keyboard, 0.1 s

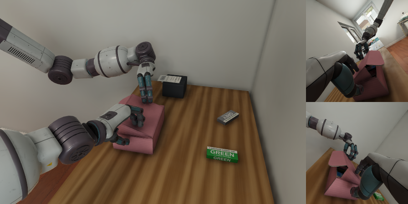R -78 439 548, 35 84 41, 45 -54 71, 50, tips 22 22 153, 30 93 155, 6 93 155. L -33 438 757, 10 84 -53, -4 54 84, 50, tips 21 -23 153, 30 -94 155, 6 -93 155. Base. Camera 534, -1 51 86, 100 1 0

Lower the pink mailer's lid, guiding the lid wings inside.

R> a1 f3 q1 j1 L> a1 f3 i1 e1 j1 x2
